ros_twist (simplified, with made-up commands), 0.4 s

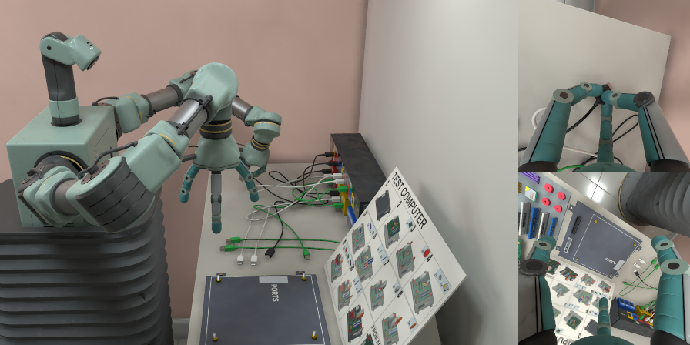R 389 -271 304, 0 0 -100, 0 100 0, 142, tips 0 -82 147, 71 41 147, -71 41 147. L 443 425 51, -28 38 -88, -52 71 47, 7, tips 0 5 140, 14 -2 144, -14 -2 143. Base. Camera 446 -1233 805, 2 91 -41, 100 -2 0

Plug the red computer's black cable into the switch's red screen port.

right_twist: {linear: {x: 0.000, y: 0.000, z: 0.000}, angular: {x: 0.00, y: 0.00, z: 0.00}}
right_gripper: {position: 0.142}
right_thumb: {thumb_x: 0.000, thumb_y: 0.000, thumb_z: 0.000}
right_index: {index_x: 0.000, index_y: 0.000, index_z: 0.000}
right_middle: {middle_x: 0.000, middle_y: 0.000, middle_z: 0.000}
left_twist: {linear: {x: 0.087, y: 0.039, z: 0.043}, angular: {x: -0.01, y: -0.01, z: -1.15}}
left_gripper: {position: 0.000}
left_thumb: {thumb_x: 0.000, thumb_y: 0.000, thumb_z: 0.000}
left_index: {index_x: 0.000, index_y: 0.000, index_z: 0.000}
left_middle: {middle_x: 0.000, middle_y: 0.000, middle_z: 0.000}
cmd_vel: {linear: {x: 0.000, y: 0.000}, angular: {z: 0.000}}
